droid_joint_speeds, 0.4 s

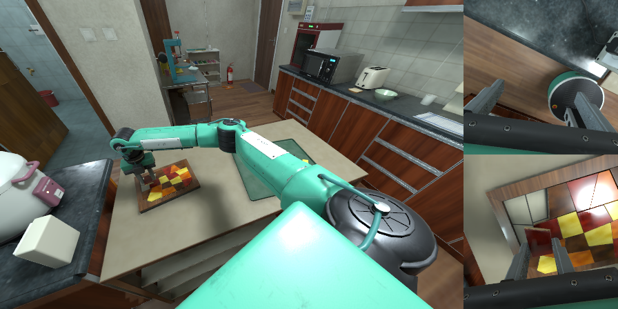R joints 80 12 -86 69 -100 88 69, 684 -19 894, -1 0 -100, -22 -98 0, 35. L joints 102 78 -92 109 95 -98 31, 498 465 1056, 0 0 -100, 0 -100 0, 110. Torso joints 631. Base. Head -38 42. Camera 122 -48 1429, 59 -45 -67, -61 -79 0

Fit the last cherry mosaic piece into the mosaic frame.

[-0.04, -0.16, -0.03, -0.20, -0.02, -0.07, -0.16, 1.00, 0.00, 0.00, 0.00, 0.00, 0.00, 0.00, 0.00, 0.00, 0.000, 0.000, 0.000, 0.000, 0.00, 0.00]
